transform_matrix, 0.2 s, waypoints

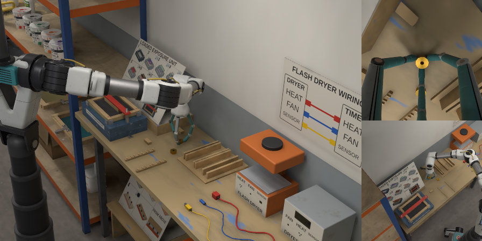R 533 -470 16, 0 0 -100, -43 -90 0, 28, tips 0 -20 199, 18 10 200, -17 10 200. Base. Camera -1400 -1221 1331, 81 31 -50, 37 -93 1
matrix: 0.905 -0.426 0.002 0.533 -0.426 -0.905 0.000 -0.470 0.002 -0.001 -1.000 0.016; gripper: 0.028; thumb: 0.000 -0.020 0.199; index: 0.018 0.010 0.200; middle: -0.017 0.010 0.200
base: 0.000 0.000 0.000

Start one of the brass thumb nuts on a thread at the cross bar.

gripper: 0.010; thumb: 0.000 -0.015 0.199; index: 0.013 0.007 0.200; middle: -0.016 0.010 0.200
